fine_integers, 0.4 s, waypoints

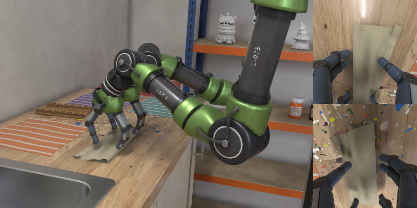R 493 -60 950, -1 0 -100, -100 -1 1, 57, tips 0 -37 145, 12 37 146, -12 37 146. L 493 69 949, -1 0 -100, 100 1 -1, 59, tips 0 37 145, 12 -39 146, -12 -39 146. Base. Camera 86 950 1330, 28 -92 -27, -95 -30 5
49309,-6002,95024,22253,-22058,-130,5709,0,-3687,14496,1151,3743,14621,-1152,3721,14628,49321,6908,94942,-22046,-22311,156,5881,0,3713,14527,1151,-3875,14646,-1151,-3882,14646,0,0,0

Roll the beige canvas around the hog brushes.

49268,-6018,92922,22189,-21999,-213,6208,0,-3983,14489,1152,3943,14612,-1152,3925,14629,49236,6903,92862,-22032,-22296,173,6193,0,3995,14521,1151,-3936,14642,-1152,-3944,14642,1,-2,0
